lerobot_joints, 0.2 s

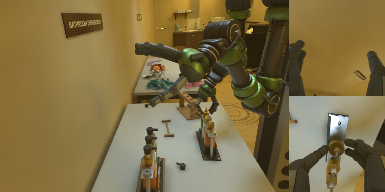R joints -60 -22 126 -29 -77 -133, 264 -5 167, -2 -2 -100, -98 -21 2, 32, tips 0 -26 145, 12 24 146, -12 24 146. L joints 35 3 141 -11 -87 -46, 511 495 521, 96 28 -8, -25 64 -73, 126, tips 0 75 145, 12 -74 147, -12 -74 147. Torso joints 788. Base. Camera 466 965 653, 11 -92 -37, -99 -10 -7
{"right_j1.pos": -60.1, "right_j2.pos": -21.9, "right_j3.pos": 125.5, "right_j4.pos": -28.9, "right_j5.pos": -77.3, "right_j6.pos": -132.9, "right_grip.pos": 26, "right_thumb_x.pos": 0.0, "right_thumb_y.pos": -25.7, "right_thumb_z.pos": 144.8, "right_index_x.pos": 11.5, "right_index_y.pos": 23.7, "right_index_z.pos": 145.8, "right_middle_x.pos": -11.5, "right_middle_y.pos": 23.7, "right_middle_z.pos": 146.2, "left_j1.pos": 35.2, "left_j2.pos": 2.6, "left_j3.pos": 141.3, "left_j4.pos": -10.6, "left_j5.pos": -86.5, "left_j6.pos": -46.3, "left_grip.pos": 100, "left_thumb_x.pos": 0.0, "left_thumb_y.pos": 75.2, "left_thumb_z.pos": 145.4, "left_index_x.pos": 11.5, "left_index_y.pos": -74.1, "left_index_z.pos": 146.5, "left_middle_x.pos": -11.5, "left_middle_y.pos": -74.1, "left_middle_z.pos": 146.5, "t1.pos": 788.0, "forward.pos": 0.0, "left.pos": 0.0, "turn_left.pos": 0.0}

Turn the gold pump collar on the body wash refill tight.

{"right_j1.pos": -53.3, "right_j2.pos": -25.1, "right_j3.pos": 127.7, "right_j4.pos": -10.4, "right_j5.pos": -64.2, "right_j6.pos": -164.3, "right_grip.pos": 20, "right_thumb_x.pos": 0.0, "right_thumb_y.pos": -20.7, "right_thumb_z.pos": 144.8, "right_index_x.pos": 11.5, "right_index_y.pos": 20.2, "right_index_z.pos": 146.3, "right_middle_x.pos": -11.5, "right_middle_y.pos": 19.7, "right_middle_z.pos": 146.2, "left_j1.pos": 35.2, "left_j2.pos": 2.7, "left_j3.pos": 141.3, "left_j4.pos": -10.7, "left_j5.pos": -86.6, "left_j6.pos": -46.3, "left_grip.pos": 100, "left_thumb_x.pos": 0.0, "left_thumb_y.pos": 75.2, "left_thumb_z.pos": 145.4, "left_index_x.pos": 11.5, "left_index_y.pos": -74.1, "left_index_z.pos": 146.5, "left_middle_x.pos": -11.5, "left_middle_y.pos": -74.1, "left_middle_z.pos": 146.5, "t1.pos": 787.9, "forward.pos": 0.2, "left.pos": -0.1, "turn_left.pos": 0.0}
